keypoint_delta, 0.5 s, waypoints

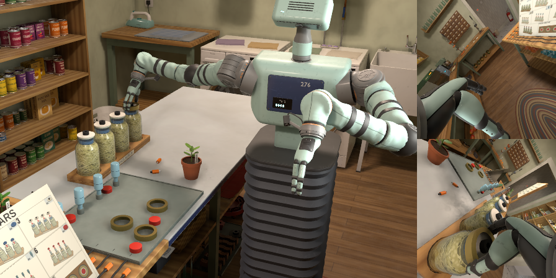R -328 716 2072, -17 98 7, -32 1 -95, 67, tips 14 0 105, 18 79 106, 3 80 106. L 243 579 1108, 0 100 0, 34 0 94, 81, tips 13 10 103, 18 -89 104, 3 -90 105. Base. Camera 901, 1 39 92, 100 -2 0

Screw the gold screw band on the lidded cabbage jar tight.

R497499495512500488497499527t500517500i500490501m500494500 L500500500499500500499500500 B500500500
